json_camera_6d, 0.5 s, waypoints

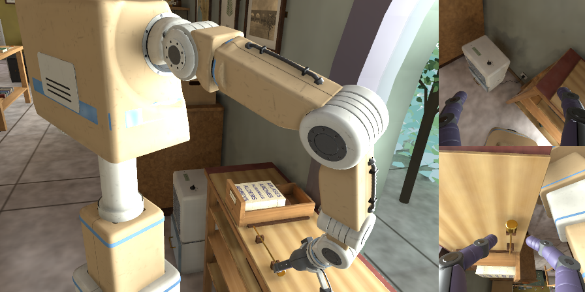R 179 303 789, -21 50 84, -96 6 -28, 41, tips 0 -29 146, 0 28 147. L -218 -93 1352, 40 54 74, 88 -2 -47, 126, tips 0 74 146, 0 -74 147. Base. Camera 667, 5 -92 -40
{"right": {"position": [0.179, 0.303, 0.789], "rotation": [0.192, 0.862, -0.469, -0.959, 0.063, -0.277], "gripper": 0.041, "thumb": [0.000, -0.029, 0.146], "index": [0.000, 0.028, 0.147]}, "left": {"position": [-0.218, -0.093, 1.352], "rotation": [0.236, -0.843, 0.483, 0.885, -0.019, -0.465], "gripper": 0.126, "thumb": [0.000, 0.074, 0.146], "index": [0.000, -0.074, 0.147]}, "base": [0.000, 0.000, 0.000]}

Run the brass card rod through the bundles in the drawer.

{"right": {"position": [0.166, 0.334, 0.840], "rotation": [0.192, 0.860, -0.473, -0.960, 0.064, -0.274], "gripper": 0.041, "thumb": [0.000, -0.029, 0.146], "index": [0.000, 0.029, 0.147]}, "left": {"position": [-0.218, -0.093, 1.352], "rotation": [0.235, -0.843, 0.484, 0.885, -0.021, -0.466], "gripper": 0.126, "thumb": [0.000, 0.074, 0.146], "index": [0.000, -0.074, 0.146]}, "base": [0.000, 0.000, 0.000]}
